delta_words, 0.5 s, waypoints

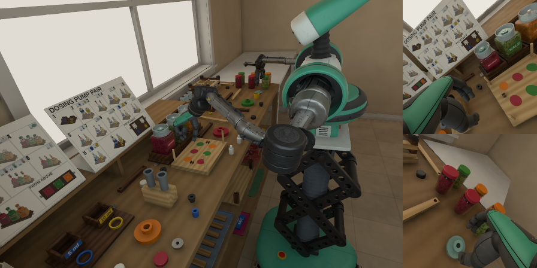R 372 584 1781, 1 100 0, 17 0 99, 52, tips 15 14 125, 24 80 126, 6 81 126, -10 41 66, -21 39 59. L -98 463 817, 1 100 0, 91 -1 -42, 31, tips 15 -24 124, 24 -70 125, 6 -70 125, -10 -40 66, -21 -39 59. Base. Camera 670, -5 48 87, 99 10 0

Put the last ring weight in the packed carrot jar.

R down 15 tipaway 0 open 1t500500500i500501500r500500500l500500499 L right 0 open 1t500500500i500501500m500500500r500500500l500500500 B500500500
